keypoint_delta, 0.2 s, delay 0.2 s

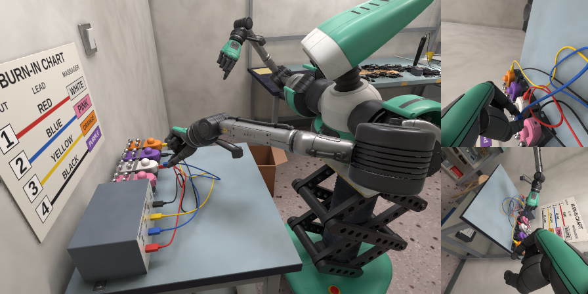R 11 247 1039, -42 90 4, -11 -1 -99, 11, tips 15 28 124, 15 66 126, 7 43 74, -10 40 66, -21 39 59. L -160 380 595, -70 71 -9, 13 0 -99, 0, tips 15 -35 125, 16 -56 127, 6 -44 63, -10 -43 56, -22 -42 51. Base. Camera 489, -2 49 87, 100 4 0

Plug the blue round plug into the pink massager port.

R500500500500500496501500505t500500500i500500500m500500500r500500500l500500500 L500500500500500500500500500t502491497i501509498m500500502r500501502l501501502 B500500500
